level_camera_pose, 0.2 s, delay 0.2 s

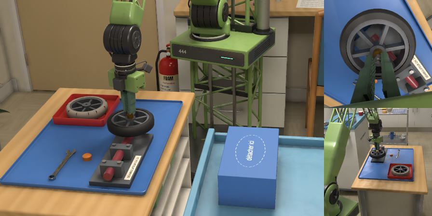R -147 747 1507, 0 100 0, 79 0 -61, 12. Base. Camera 1600, -3 44 90, 100 6 0
R463687627500600500579500439012 B500500500

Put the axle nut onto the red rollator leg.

R463687627500600500525500403009
